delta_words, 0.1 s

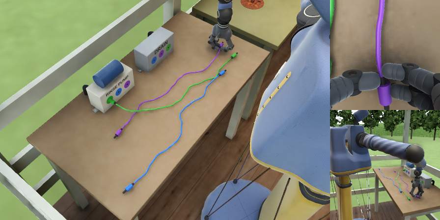R 312 1256 1359, 4 100 7, -85 0 53, 5, tips 0 -17 158, 15 4 159, -15 17 160. Base. Camera 1274, 0 81 59, 100 0 0

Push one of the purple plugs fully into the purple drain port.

R left 15 up 24 near 9 tipnear 1 ccw 3 tipleft 2 close 5t500510495i500493497m500490496 B500500500
